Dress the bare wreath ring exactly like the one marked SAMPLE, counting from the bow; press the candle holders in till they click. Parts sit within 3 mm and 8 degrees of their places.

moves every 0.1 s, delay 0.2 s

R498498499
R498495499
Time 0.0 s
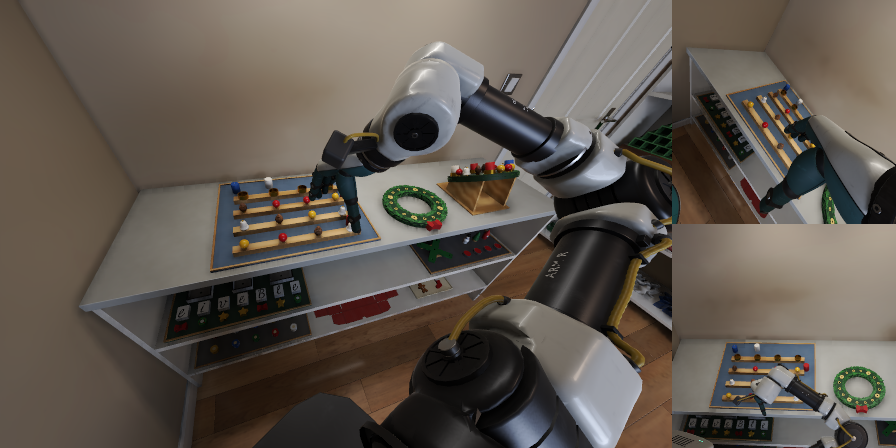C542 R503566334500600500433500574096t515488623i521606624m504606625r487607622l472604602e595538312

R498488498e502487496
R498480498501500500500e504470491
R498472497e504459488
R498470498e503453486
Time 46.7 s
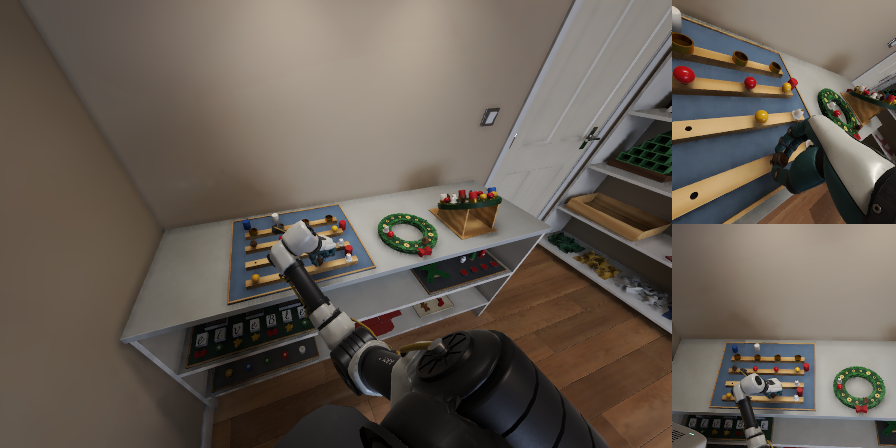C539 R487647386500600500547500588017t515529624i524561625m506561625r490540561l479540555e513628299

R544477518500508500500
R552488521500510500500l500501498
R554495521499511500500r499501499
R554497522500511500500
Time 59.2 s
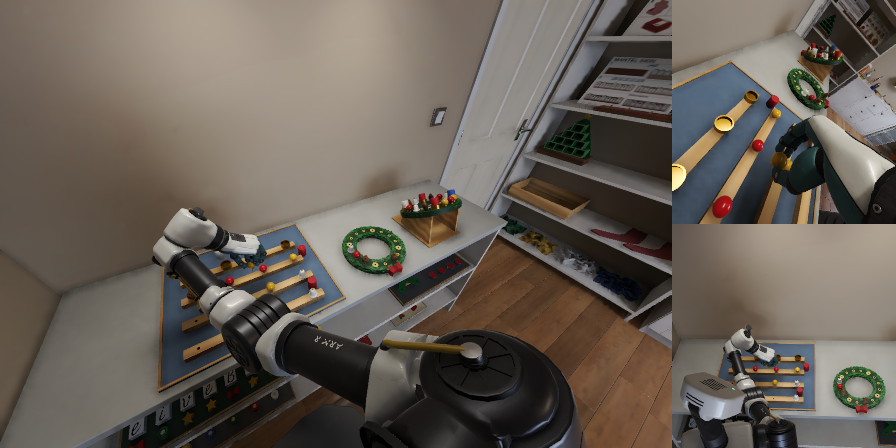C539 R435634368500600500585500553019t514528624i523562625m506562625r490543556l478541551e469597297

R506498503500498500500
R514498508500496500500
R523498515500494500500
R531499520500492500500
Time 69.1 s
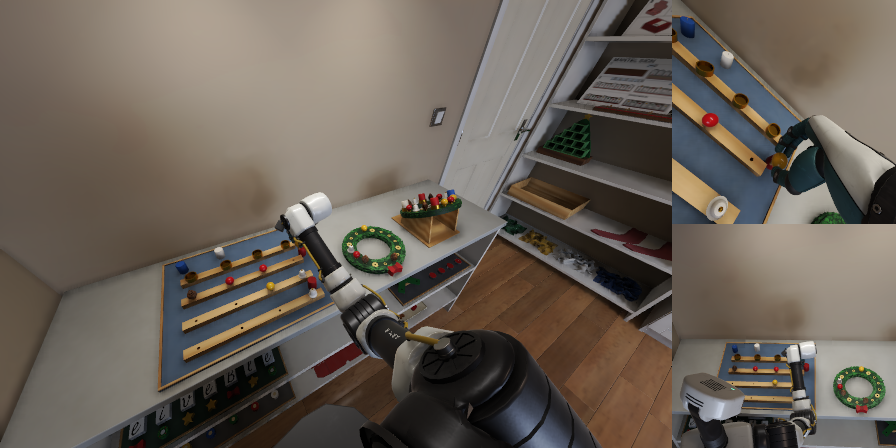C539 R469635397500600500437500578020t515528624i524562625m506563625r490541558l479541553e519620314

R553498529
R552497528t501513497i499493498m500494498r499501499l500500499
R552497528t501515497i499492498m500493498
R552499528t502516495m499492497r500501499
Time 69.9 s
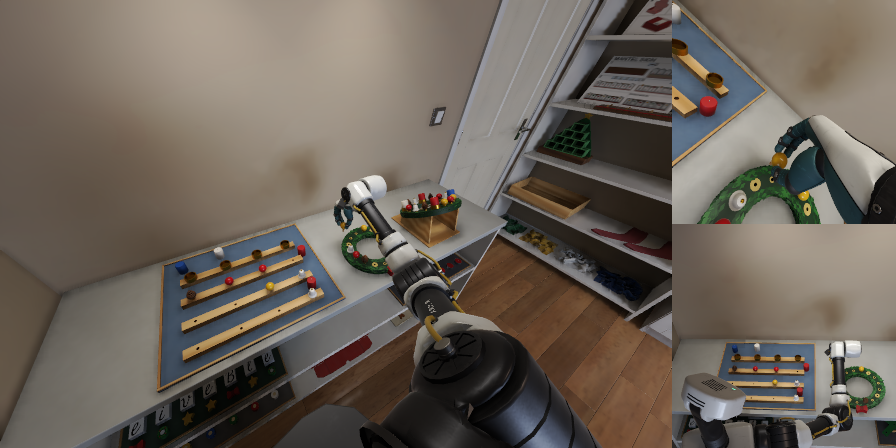C539 R510635421500600500437500578019t516528624i524562626m506563625r490543556l478541551e547604328

R506519501
R501513499t501513497i499493498m500494498
R500506498t501511497i499494498m501495498
R500502498
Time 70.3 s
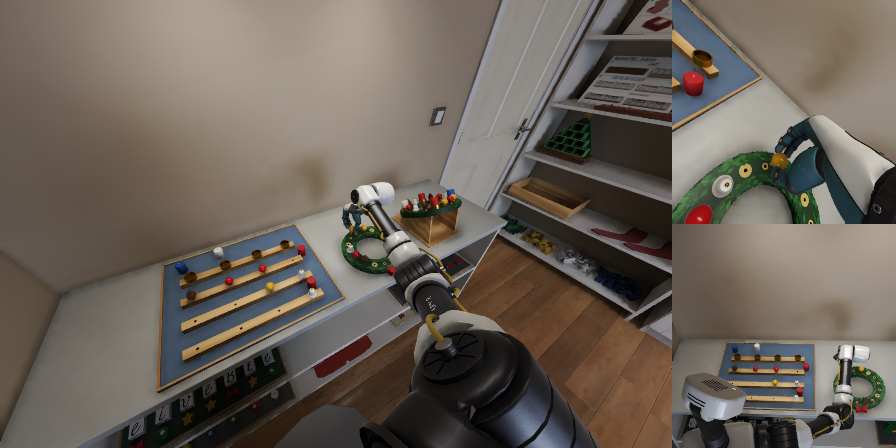C539 R516643425500600500437500578019t515528624i524561625m505562625r490543556l478541551e548602329

hold
hold
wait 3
R499499499500500499500
R498501499499500497500
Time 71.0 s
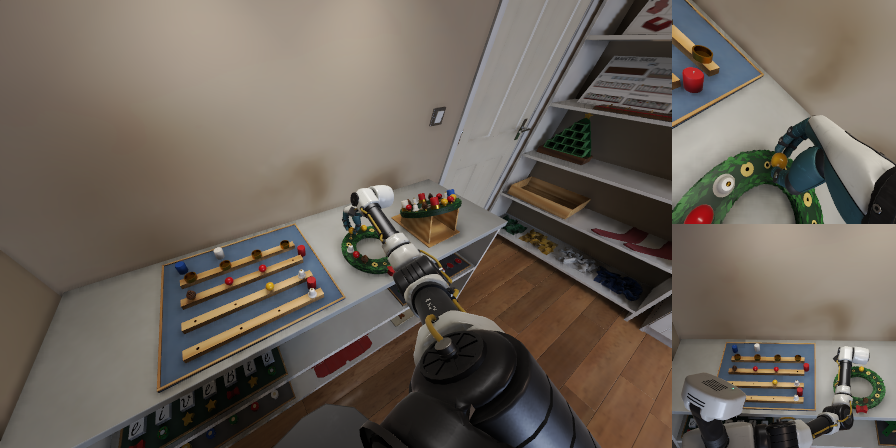C539 R516645425500600500437500578020t515527624i524561625m507563625r490543556l478541551e548603328

R498503499498500496500
R498503498
R500502498
R500501498
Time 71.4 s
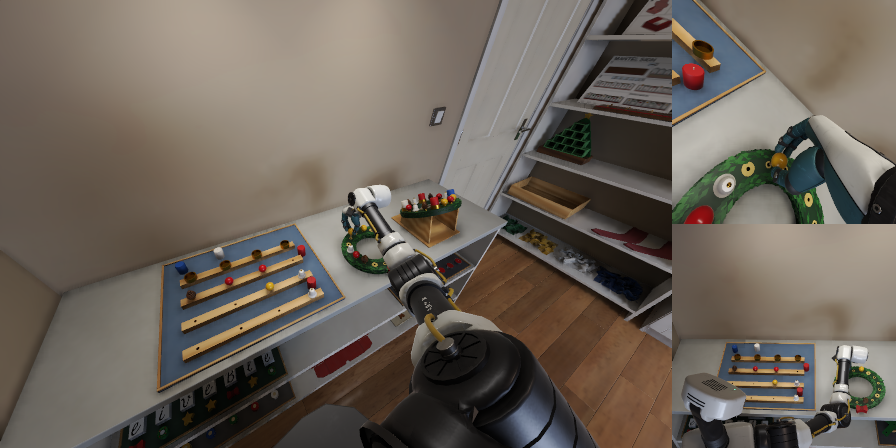C539 R515646425504600498437504578020t515527624i524561625m507563625r490543556l478541551e545603329

R500501498
R500501498
R500501498
R500503499
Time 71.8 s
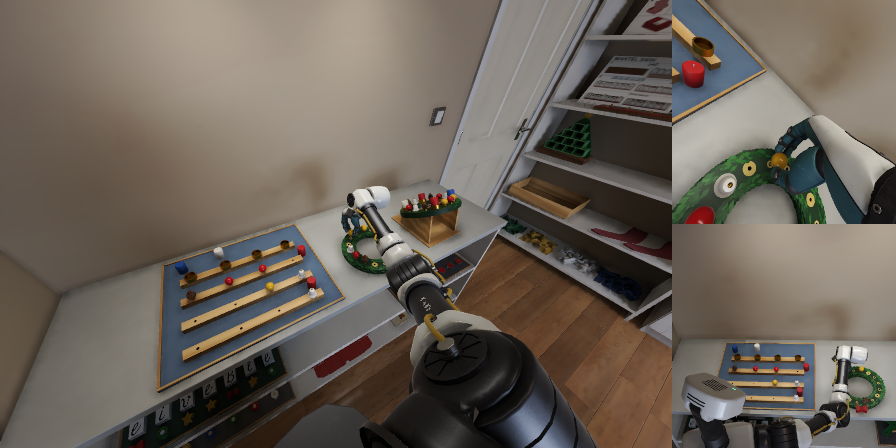C539 R515648425504600498437504578020t515527624i524561625m507563625r490543556l478541551e544603329

R500504499
R500504498
R500503498
R500504498
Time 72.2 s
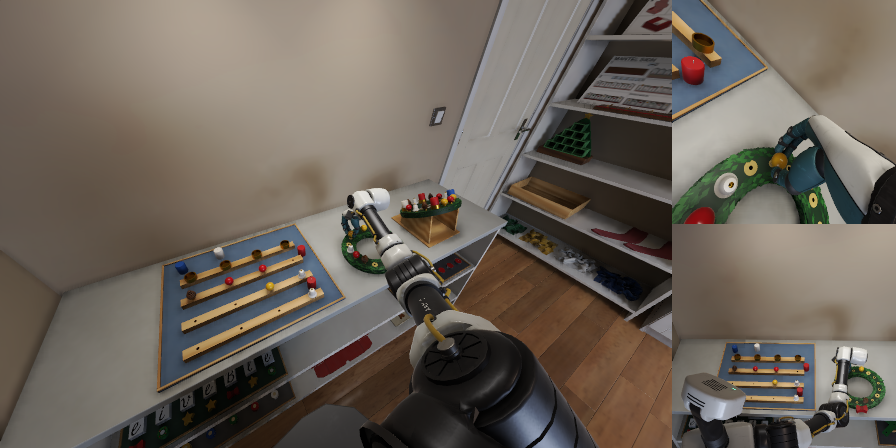C539 R516650425504600498437504578020t515527624i524561625m507563625r490543556l478541551e543603329

hold
R500500498
hold
hold
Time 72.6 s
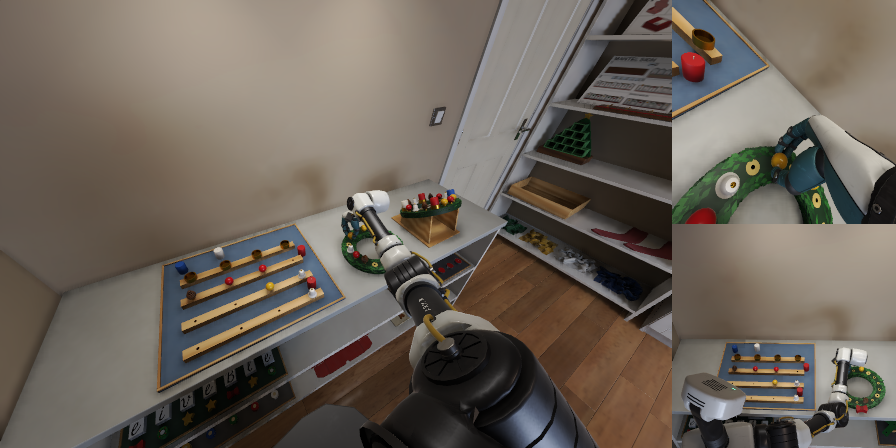C539 R516651425504600498437504578020t515527624i524561625m507562625r490543556l478541551e543604329

R500498499t501506499i499497499m500497499
Rt500499500i500499500m500499500
R500497498t500498500i500502500m500502500
R500495498t500496500i500504500m500505500
R500490498501500502500t500491500i500514500m500513500r500499502l500499501
R499482498502500504500t500480500i500524500m500522500r500498506l501497503
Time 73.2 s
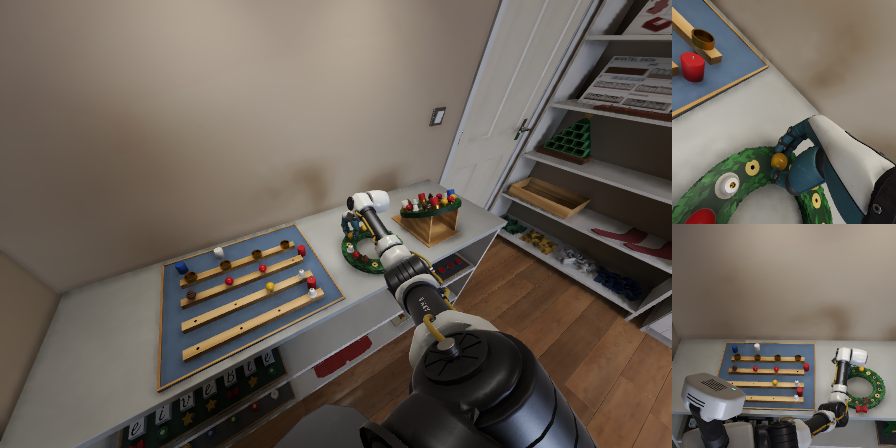C539 R516651425504600498437504578022t515525624i524562626m507563625r490543556l478541551e543603329

R496473495502499504500t500485500i500519500r500498506l501498505
R489466491501497502500r500497504
R474472483500493500500r500500504
R459481475500490500500l500500502
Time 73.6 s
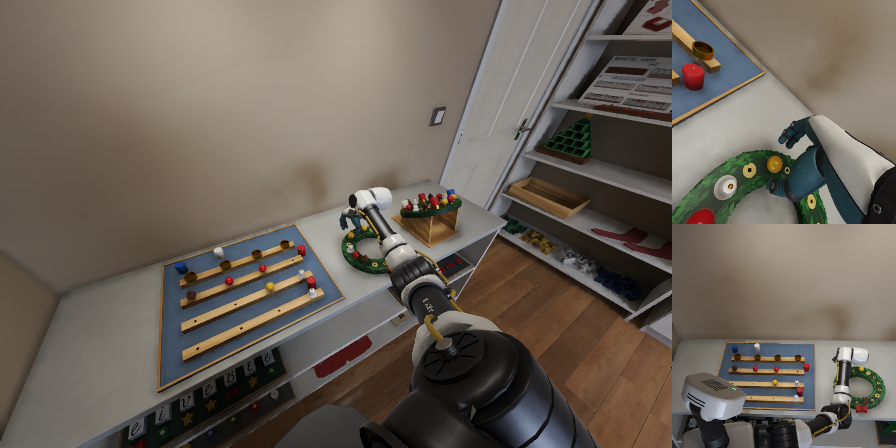C539 R515646424500600500437500578060t515509624i524584626m507584625r490541561l478539554e547603328

R450491470500488500500r500501503
R448496468500487500500r500500502l500500502
R448498468500487500500
R448498469500487500500l501500502
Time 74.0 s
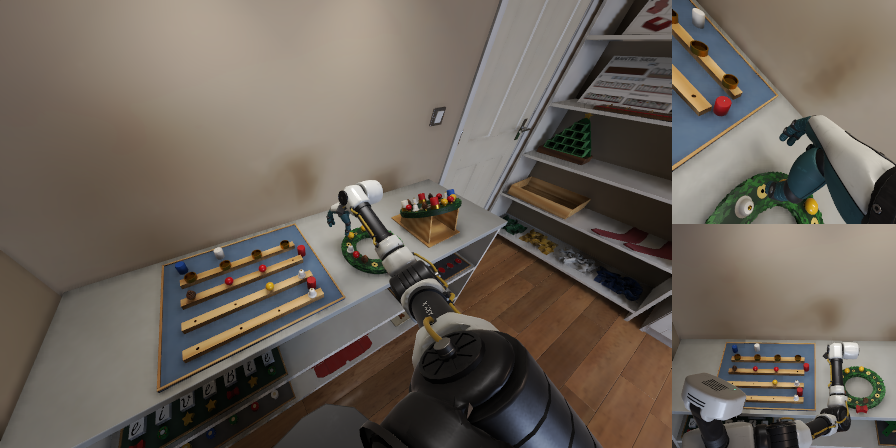C539 R501638416500600501428500569064t515507624i524586626m507587625r490540565l478539557e545606327

R448498469500487500500
R448498469499487500500
R447498468499487500500
R447498469500487501500
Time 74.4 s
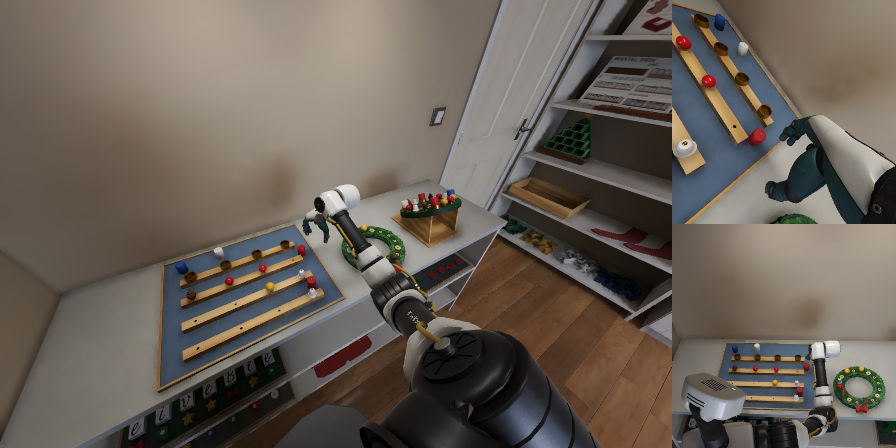C539 R481638404500600501417500555064t515507624i524586626m507587625r490540566l479539559e533613323

R447499468500487501500
R448498469500487500500
R448498468500487500500
R448498469500487500500
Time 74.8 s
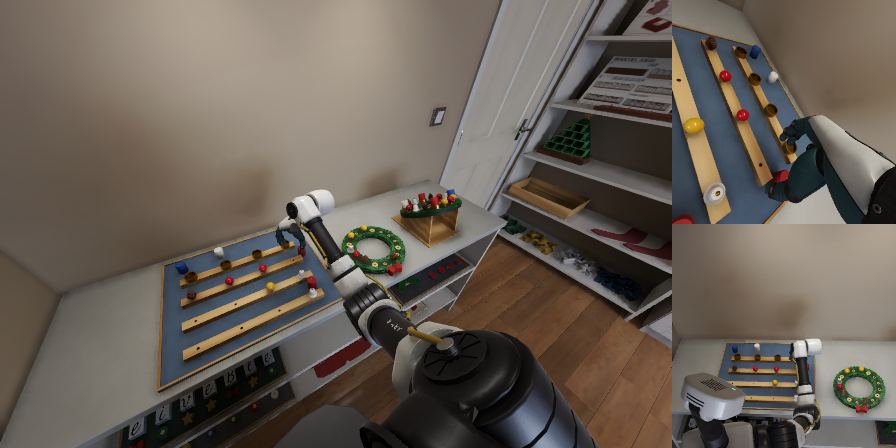C539 R460638392500600500408500540064t515507624i524586626m507587625r490540566l479539559e518616318

R448498468500487500500
R448497469500488500500
R449499469500488500500
R451500470500488500500
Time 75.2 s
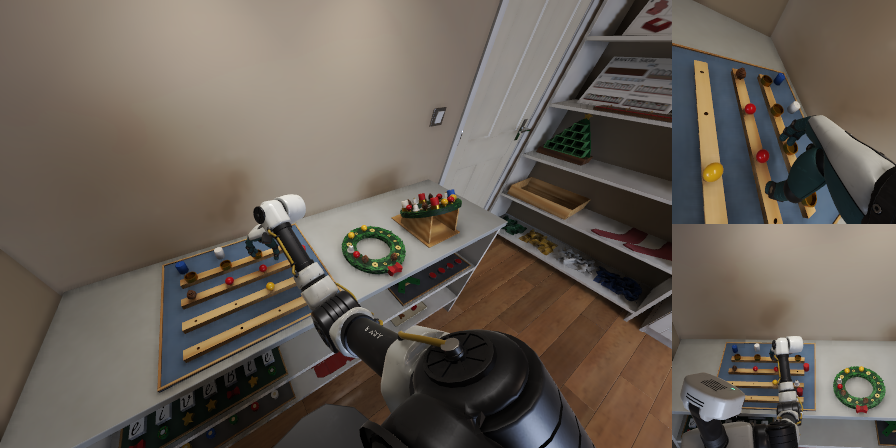C539 R439638379500600500403500522064t515507624i524586626m507587625r490540566l479539559e501615312

R458503474501490500500
R466506479501492500500
R479509486500495500500
R489510493500497501500
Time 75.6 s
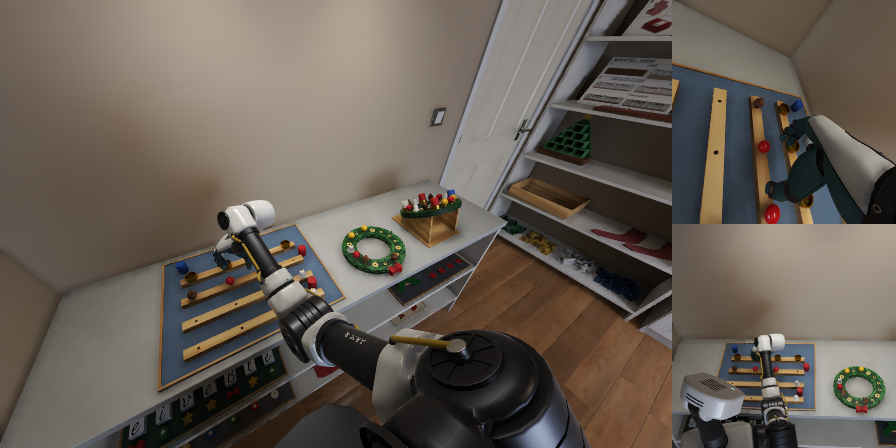C539 R420639368500600500400500507064t515507624i524586626m507587625r490540566l479539559e487611306

R497507497
R500503498
R500500498
hold
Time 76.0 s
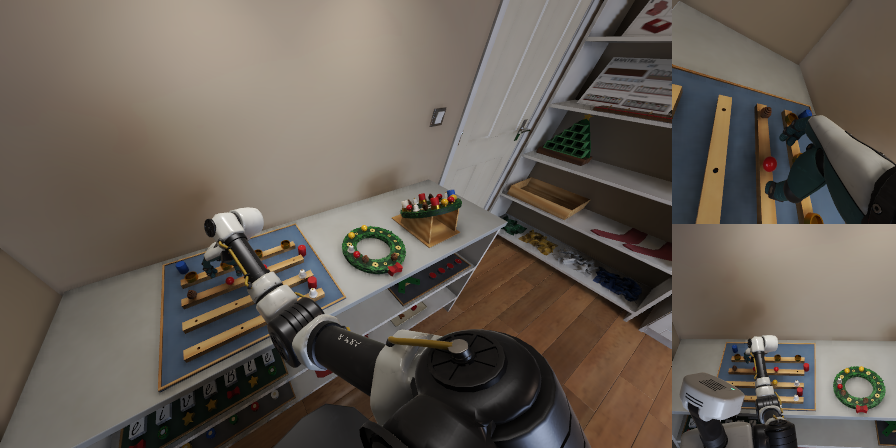C539 R415643365500600500400500502064t515507624i524586626m507587625r490540566l479539559e484610304

hold
R500498499
hold
hold
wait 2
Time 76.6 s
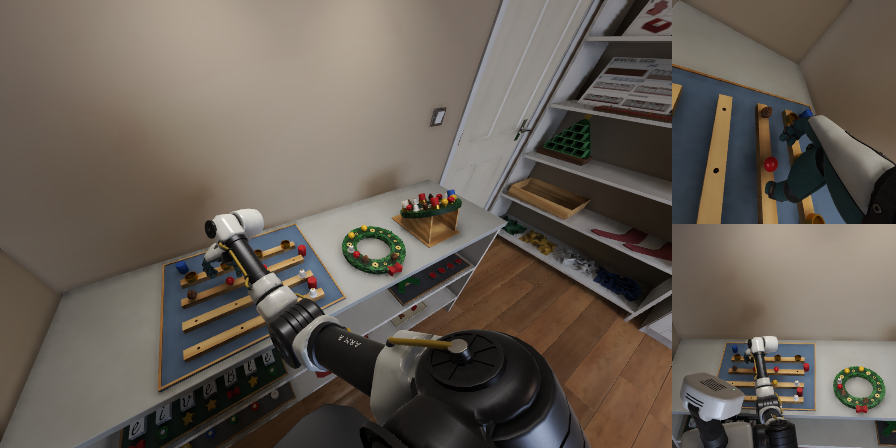C539 R414643365500600500400500502064t515507624i524586626m507587625r490540566l479539559e484610304

R500498499
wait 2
R500506499t500513500i500489500m500488500
R500514500
R501518500t500512500i499488500m500488500
R500514500t500510500i499487500m500488500
R500509499t500509500i500487500m500488500
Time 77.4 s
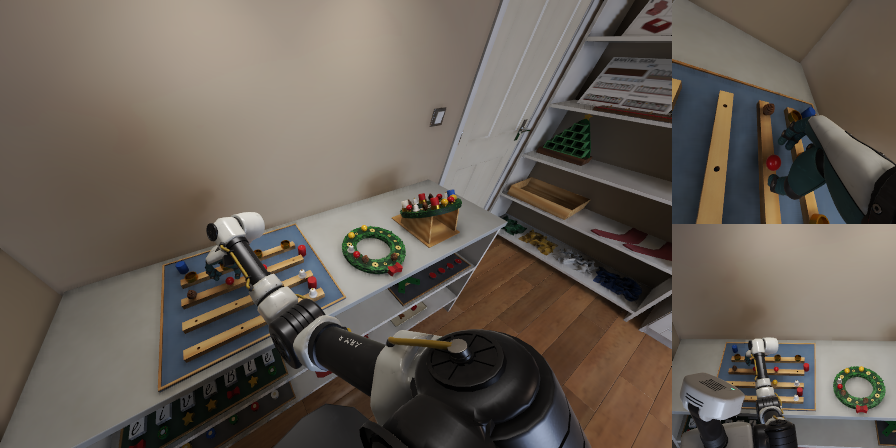C539 R414647365500600500400500502043t515518624i524576626m507576625r490540566l479539559e484610304

R500504498t500509500i500494500m500489500
Rt500509500i500494500m500495500
Rt500501499i500497499m499499499
Rt500506498i499493498m499496498r500500498l500500499
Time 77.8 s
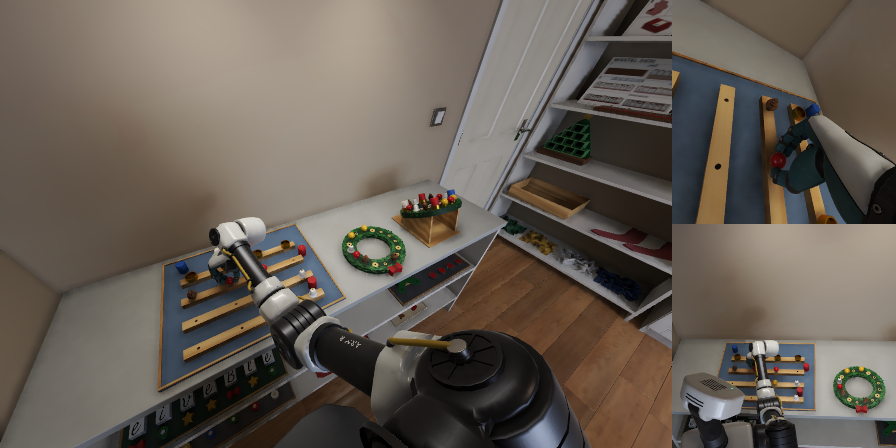C539 R414651365500600500400500502022t515527625i524564626m507563626r490540566l479539559e485611304

Rt501513496i499491497m499493497r500500497l500500497
R500499499t501511497i499494498m500496498l501500497
R500495499t501512497i499493498m500495498r500500497
R500487499r500500497l501501498
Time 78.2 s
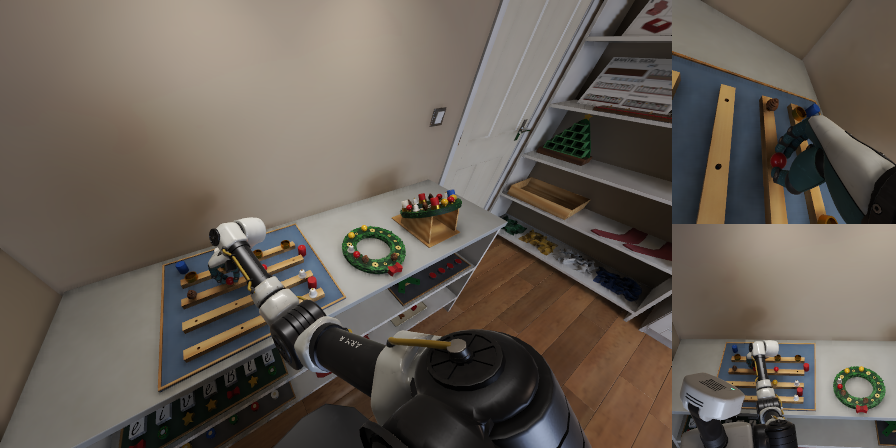C539 R414651365500600500400500502019t515527624i524562625m506562625r490540564l479539557e485611304

R501476500m500495499l500500498
R502467500500501500500r500500497l500500498
R511464505500504500500t502512497l500500498
R525466514500508500500
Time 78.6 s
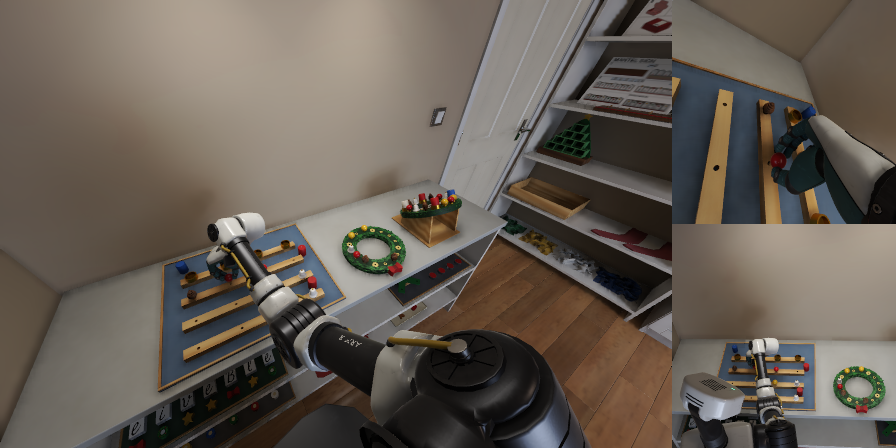C539 R415645365500600500400500502019t515527624i524562625m506562625r490540561l479539555e484610304

R539475522500513499500t502513497m500495498r500501498l500501498
R546486526500516499500t502515496i498492497m500494497
R548495528500517500500t501513497i499492498m500495498r500501498
R549498529500517500500t501512497i499493498r500501499l500501499
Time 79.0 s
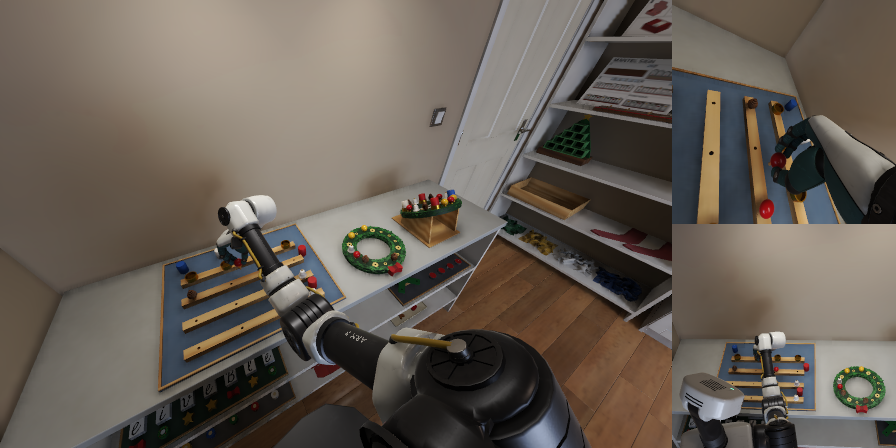C539 R426634372500600501401500515019t515528624i524562625m506562625r490541558l479540552e489611307

R549498529500517500500
R549498528500517500500r499501499l500501499
R550498529500517500500
R549499528500517500500
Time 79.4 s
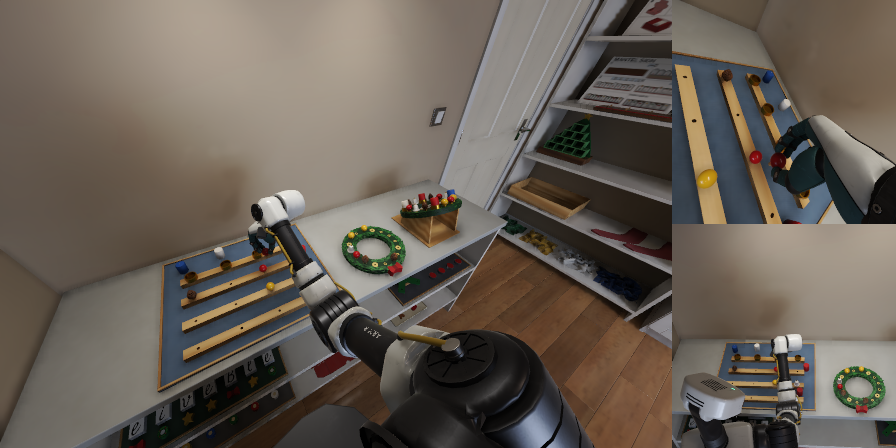C539 R445634384500600500407500538019t515527624i524562625m506562625r490542557l478541551e502615313

R549498529500517499500
R548498528500517499500
R549498529500517500500
R549499528500517500500
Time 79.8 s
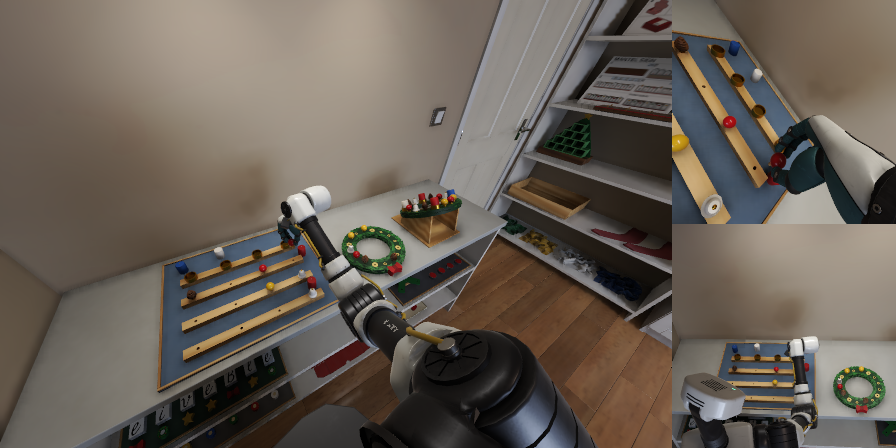C539 R464634396500600500419500558019t515527624i524562625m506562625r490542556l478542551e517616318

R550498528501517500500
R549497528501517500500
R549498528501517500500
R549498529500517500500
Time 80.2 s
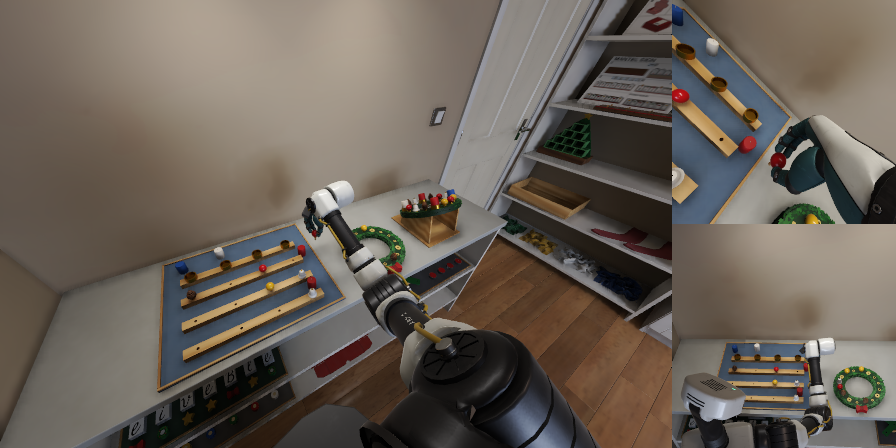C539 R484634409500600500435500576019t515527624i524562625m506562625r490542556l478542551e531613323

R549498529500517499500
R549497529500517499500
R548499527501517500500t502514496i498492498r500501500
R547502527501516500500t502516496i498491498m500494498
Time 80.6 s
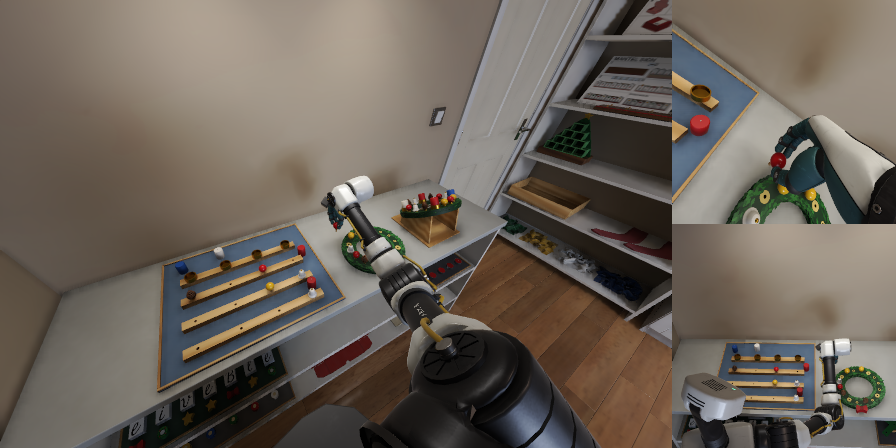C539 R503634421500600499454501589019t515527624i524562625m506562625r490542556l478542551e540607327

R539508522501513499500t502517495i498490497m499493497
R525517514501509499500
R511521505
R503519500
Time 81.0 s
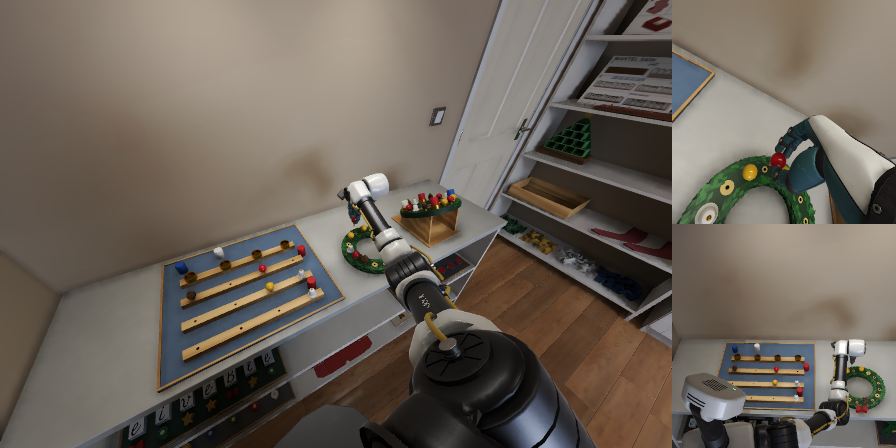C539 R520636431500600500473500596019t515528624i524562626m506561625r490543556l478542551e542602330

R500512498t502514496i499492497m500495498
R500506498500501500500t502512497i499493497m501496498r500501499
R500502498
hold
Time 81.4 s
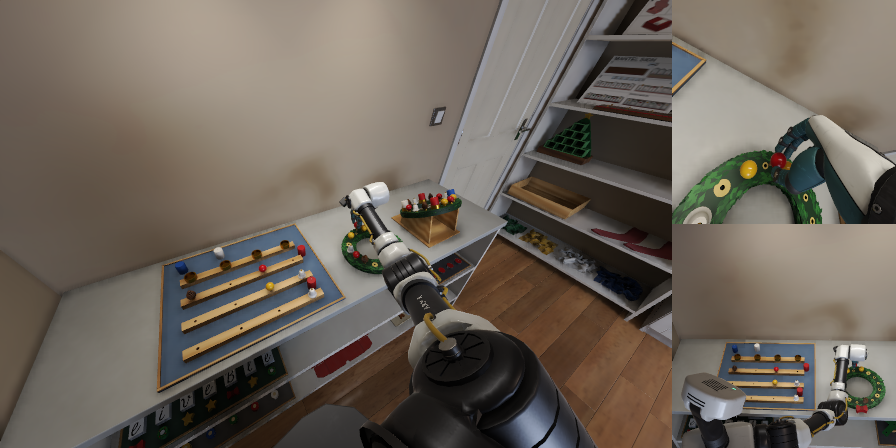C539 R522644432500600500475500597019t515528624i524562626m506561625r490543556l478542551e541602330

Rt501512497
hold
hold
hold
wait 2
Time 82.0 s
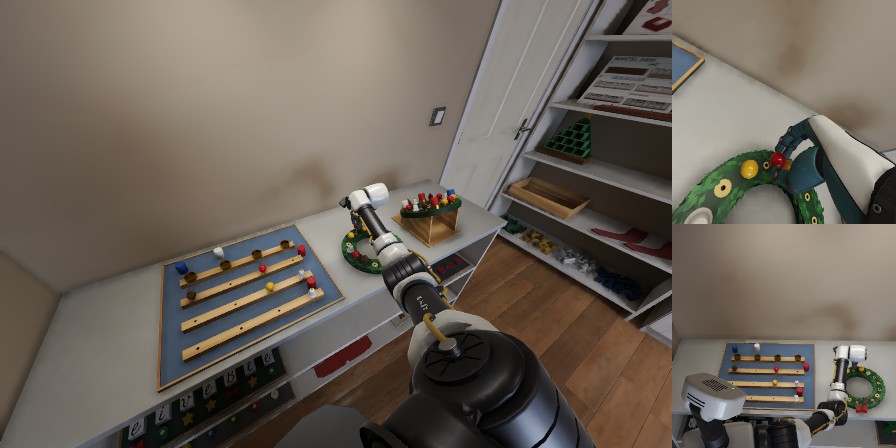C539 R522645432500600500476500597019t515528624i524562625m507562625r490543556l478542551e541603330

R500497498
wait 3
R500499498
R500501498
R500503498
R500504498
R500503498
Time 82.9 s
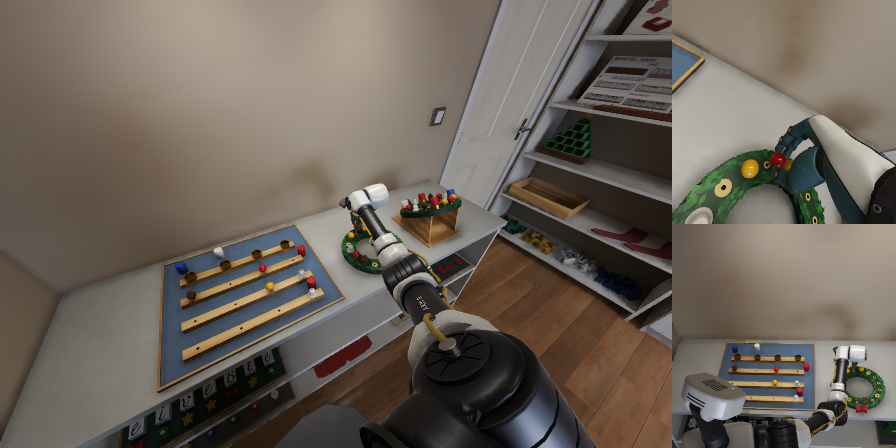C539 R522645432500600500476500597019t515528624i524562625m507562625r490543556l478542551e541603330

R499502498
R499500498
R500500498
R500501498
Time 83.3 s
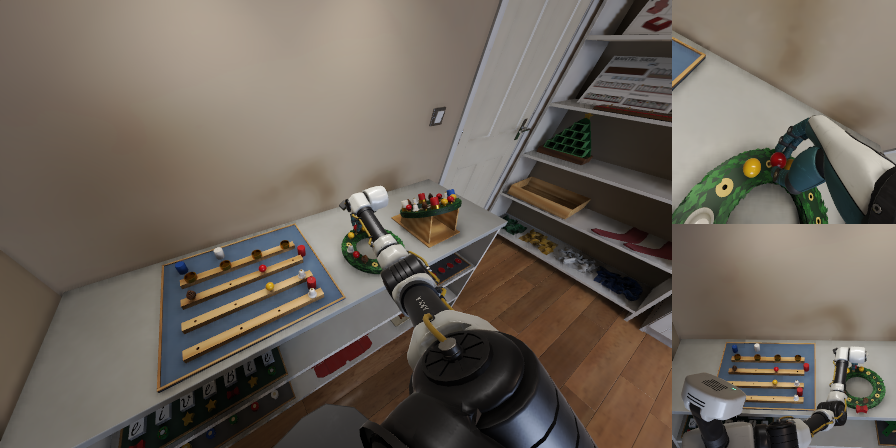C539 R522647432500600500476500597019t515528624i524562625m507562625r490543556l478542551e541603329

R500503498
R500504498
R500504499
R500504498
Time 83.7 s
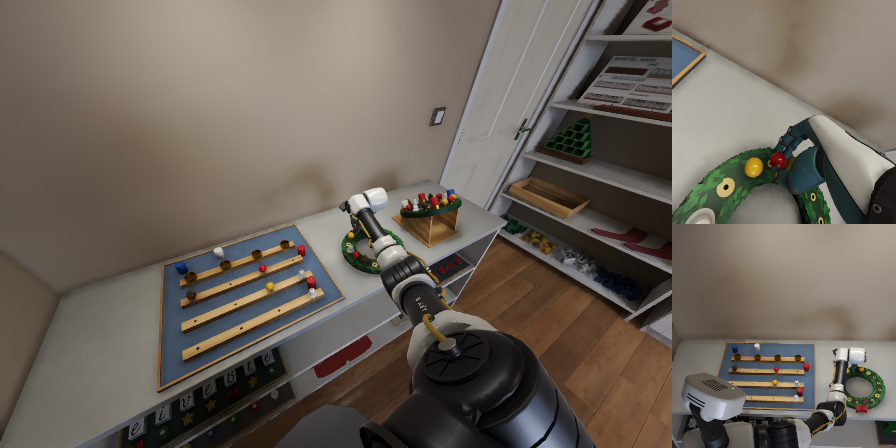C539 R522649432500600500476500597019t515528624i524562625m507562625r490543556l478542551e540604329

R499503498
R500502498
hold
hold
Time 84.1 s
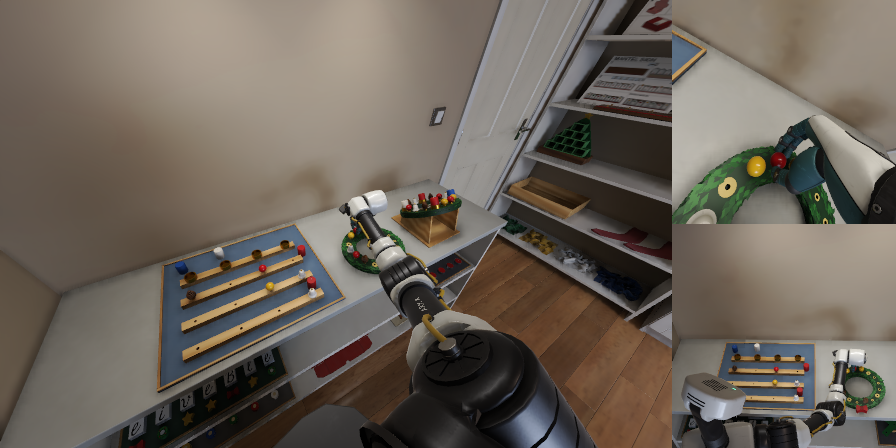C539 R522651432500600500476500597019t515528624i524562625m507562625r490543556l478542551e540604329

R500498498t501509498i499494499m500497499
Rt500503500i500498500m500499500
R500497498t500499500i500501500m500501500
R500496498t500497500i500503500m500503500
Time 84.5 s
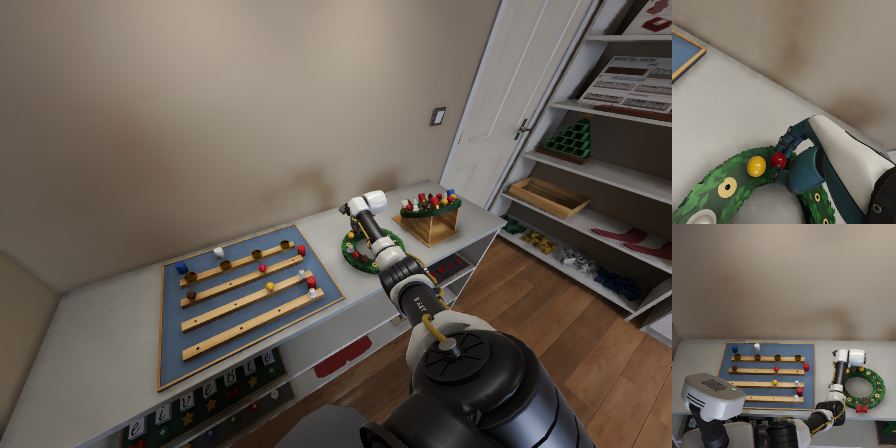C539 R522651433500600500476500597020t515528624i524562626m507562625r490543556l478542551e539604329

R500491498t500495500i500505500m500505500
R500484498t500484500i500518500m500519500r500498504l500499504
R497474498t500479500i500525500m500525500l500499503
R491468496r500498507l501498505
